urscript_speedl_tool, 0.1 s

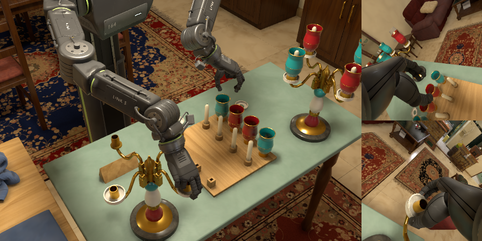R 13 810 652, -1 100 5, 54 4 -84, 49, tips 13 8 105, 20 70 105, 5 70 106, -9 36 47, -18 35 43. L 144 760 998, 4 100 -1, -100 4 0, 37, tips 12 -14 104, 20 -64 105, 5 -64 105, -8 -34 55, -18 -33 50. Base. Camera 1090, 0 67 74, 100 1 0

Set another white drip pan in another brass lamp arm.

speedl(in_tool([-0.001, 0.001, 0.013, 0.00, 0.00, 0.00]), a=5) # right
rq_move(146) # right
set_thumb([0.000, 0.000, 0.000]) # right
set_index([0.000, 0.000, 0.000]) # right
set_middle([0.000, 0.000, 0.000]) # right
set_ring([0.000, 0.000, 0.000]) # right
set_little([0.000, 0.000, 0.000]) # right
speedl(in_tool([0.000, 0.000, 0.000, 0.00, 0.00, 0.00]), a=5) # left
rq_move(136) # left
set_thumb([0.000, 0.000, 0.000]) # left
set_index([0.000, 0.000, 0.000]) # left
set_middle([0.000, 0.000, 0.000]) # left
set_ring([0.000, 0.000, 0.000]) # left
set_little([0.000, 0.000, 0.000]) # left
set_base([0.000, 0.000, 0.00])
